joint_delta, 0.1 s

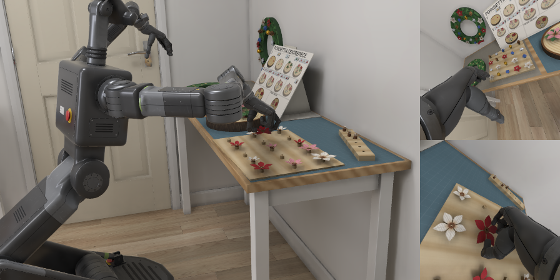R joints 105 62 -90 118 55 -89 86, 525 -303 46, 0 0 -100, 86 -51 0, 24, tips 17 20 106, 16 74 108, 6 44 68, -10 41 60, -22 41 54. L joints 117 73 -62 102 85 -98 28, 477 394 265, 0 0 -100, -100 0 0, 96, tips 15 12 123, 21 -106 124, 4 -106 125, -13 -107 122, -28 -104 102. Torso joints 157. Base. Camera -377 -1479 501, 48 82 -30, 85 -52 -5

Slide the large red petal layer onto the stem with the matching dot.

R514431494465507492484485t500503499i500497499m500500500r500500500l500500501 L497501499501500503500500 T501 B500500500
